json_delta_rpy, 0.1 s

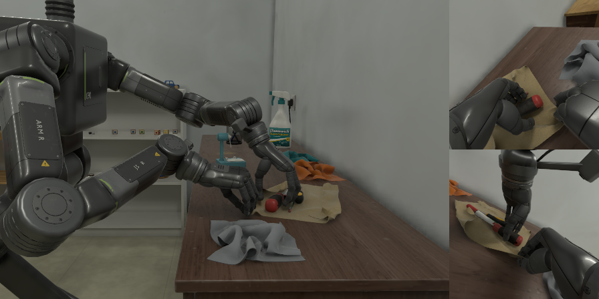R 464 -137 823, 44 13 -89, 89 -17 42, 0, tips 15 37 125, 20 52 126, 4 49 126, -13 47 122, -27 49 109. L 532 -97 830, -11 -7 -99, -93 36 8, 47, tips 15 -16 124, 21 -78 126, 4 -78 125, -13 -78 121, -27 -80 110. Base. Camera 371 -942 1108, 5 98 -18, 100 -4 1

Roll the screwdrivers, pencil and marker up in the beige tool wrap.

{"right": {"grip": 0.01}, "left": {"position": {"x": -0.1, "y": 0.1, "z": -1.3}, "grip": 0.50}}
